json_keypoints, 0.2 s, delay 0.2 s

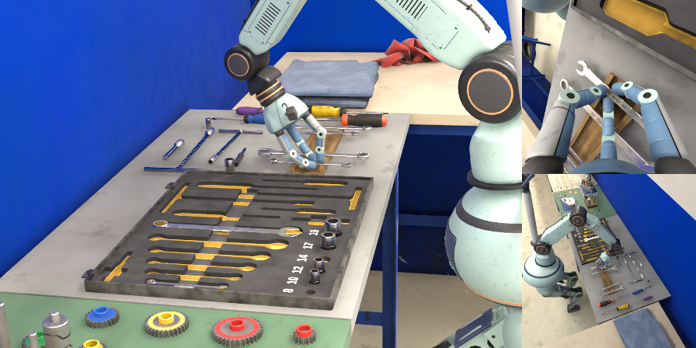R 324 -182 825, -54 3 -84, 84 -5 -54, 11, tips 0 -11 146, 13 6 147, -14 7 147. Base. Camera 20 1507 1423, 23 -91 -34, -97 -23 -5
{"arm": {"points": [389.4, -185.8, 925.8, 311.3, -181.3, 833.5, 337.4, -182.7, 816.6], "thumb": [0.0, -11.0, 145.8], "index": [12.8, 6.3, 146.9], "middle": [-13.8, 6.7, 146.7]}, "base": [0.0, 0.0, 0.000]}

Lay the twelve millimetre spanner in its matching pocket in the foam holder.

{"arm": {"points": [391.0, -175.7, 952.6, 317.8, -171.4, 857.1, 334.6, -172.4, 846.2], "thumb": [0.0, -11.6, 146.9], "index": [9.1, 5.6, 146.1], "middle": [-7.7, 4.8, 146.3]}, "base": [-0.2, -0.1, 0.000]}
